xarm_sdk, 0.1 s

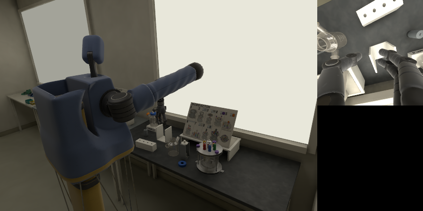R 672 127 209, -1 -1 -100, 26 97 -1, 46, tips 0 -35 177, 15 33 178, -15 33 178. Base. Camera -448 -1109 954, 63 71 -33, 73 -68 -6
arm.set_servo_cartesian([672.3, 127.3, 208.8, -179.5, -0.2, 165.2])
arm.set_gripper_position(254)
arm.move_thumb(0.0, -34.8, 176.6)
arm.move_index(15.2, 33.3, 178.1)
arm.move_middle(-15.2, 33.3, 177.8)
base.move(0.0, 0.0, 0.0)

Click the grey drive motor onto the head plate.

arm.set_servo_cartesian([670.8, 181.0, 197.3, -179.5, 0.2, 165.7])
arm.set_gripper_position(253)
arm.move_thumb(0.0, -34.9, 176.9)
arm.move_index(15.2, 32.9, 178.1)
arm.move_middle(-15.2, 33.4, 177.7)
